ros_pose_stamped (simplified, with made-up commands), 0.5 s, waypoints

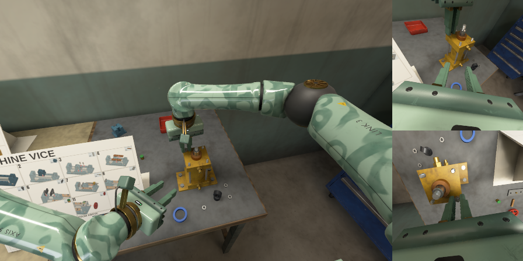R 511 -68 169, 0 0 -100, -8 100 0, 12. L 366 15 174, 62 -62 -49, -70 -71 0, 36. Base. Head -13 44. Camera 127 -18 620, 71 -16 -69, -22 -98 0
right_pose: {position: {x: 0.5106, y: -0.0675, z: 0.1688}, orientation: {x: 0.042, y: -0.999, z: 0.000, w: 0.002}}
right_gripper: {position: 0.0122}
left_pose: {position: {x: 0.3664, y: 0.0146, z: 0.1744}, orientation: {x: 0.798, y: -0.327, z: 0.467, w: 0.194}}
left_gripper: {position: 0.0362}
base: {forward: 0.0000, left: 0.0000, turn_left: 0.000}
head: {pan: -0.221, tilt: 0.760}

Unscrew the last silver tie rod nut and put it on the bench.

right_pose: {position: {x: 0.5095, y: -0.0675, z: 0.1684}, orientation: {x: 0.576, y: -0.817, z: -0.003, w: 0.007}}
right_gripper: {position: 0.0072}
left_pose: {position: {x: 0.3662, y: 0.0147, z: 0.1747}, orientation: {x: 0.798, y: -0.327, z: 0.467, w: 0.194}}
base: {forward: 0.0003, left: -0.0003, turn_left: -0.001}
